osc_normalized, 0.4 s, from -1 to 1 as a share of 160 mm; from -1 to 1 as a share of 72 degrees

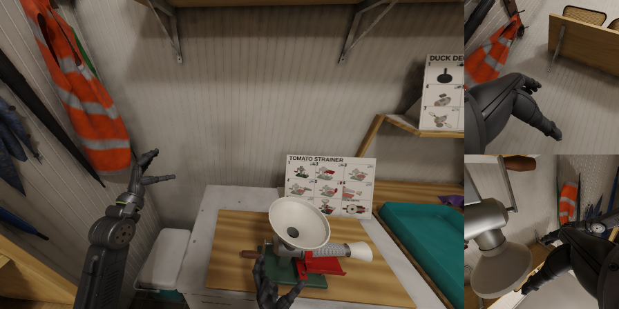R 312 -101 239, 65 -35 68, 51 86 -5, 81, tips 13 -10 103, 20 89 104, 6 90 105, -8 34 55, -18 33 50. L 508 243 400, 77 -63 0, -53 -64 -55, 81, tips 13 10 103, 18 -89 104, 3 -90 105, -11 -90 102, -24 -88 86. Base. Camera 141 6 684, 84 6 -54, 7 -100 0

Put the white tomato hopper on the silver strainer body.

done
